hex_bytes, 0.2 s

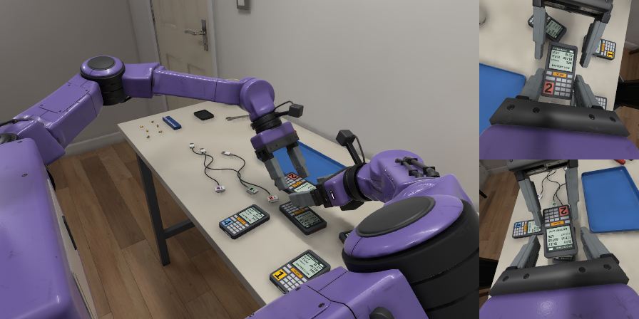R 134 428 588, -52 57 63, 78 0 63, 80. L 102 420 628, 39 79 -48, -78 0 -63, 59. Camera 1299, -2 50 86, 100 4 0

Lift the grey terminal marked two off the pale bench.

80080080080080080093080080080080080080079D
